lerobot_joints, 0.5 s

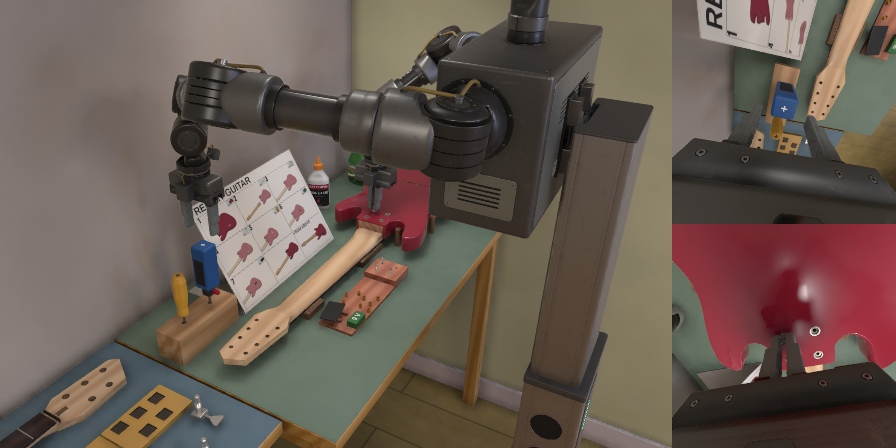R joints 77 41 -118 84 -52 -7 44, 511 -363 94, 3 0 -100, -100 1 -3, 8. L joints 96 15 -117 65 -69 15 51, 635 205 272, 0 0 -100, -100 2 0, 60. Torso joints 937. Base. Camera -230 1084 951, 45 -75 -49, -86 -51 -1
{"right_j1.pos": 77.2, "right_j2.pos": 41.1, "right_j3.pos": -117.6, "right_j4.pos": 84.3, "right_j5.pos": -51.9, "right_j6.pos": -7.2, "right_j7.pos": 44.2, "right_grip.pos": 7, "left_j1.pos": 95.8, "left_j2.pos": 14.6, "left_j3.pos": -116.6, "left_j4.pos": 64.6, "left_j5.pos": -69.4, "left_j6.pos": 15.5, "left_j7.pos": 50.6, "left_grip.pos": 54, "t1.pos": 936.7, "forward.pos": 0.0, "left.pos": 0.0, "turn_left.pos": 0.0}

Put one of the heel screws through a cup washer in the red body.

{"right_j1.pos": 76.7, "right_j2.pos": 41.1, "right_j3.pos": -117.5, "right_j4.pos": 83.8, "right_j5.pos": -51.2, "right_j6.pos": -7.2, "right_j7.pos": 43.7, "right_grip.pos": 21, "left_j1.pos": 95.8, "left_j2.pos": 14.6, "left_j3.pos": -116.6, "left_j4.pos": 64.6, "left_j5.pos": -69.4, "left_j6.pos": 15.5, "left_j7.pos": 50.5, "left_grip.pos": 54, "t1.pos": 936.6, "forward.pos": 0.0, "left.pos": 0.0, "turn_left.pos": 0.0}
